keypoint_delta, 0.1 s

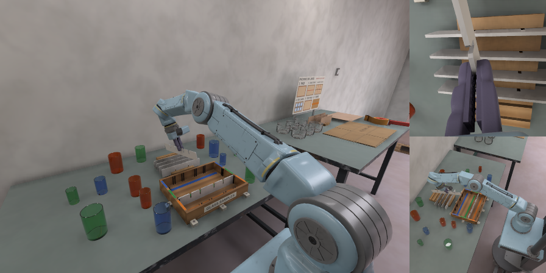R -114 358 791, 36 92 -14, -71 17 -68, 3. Base. Camera 476, 0 35 94, 100 -1 0

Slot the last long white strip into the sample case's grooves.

R513500494488501480491499491 B500500500
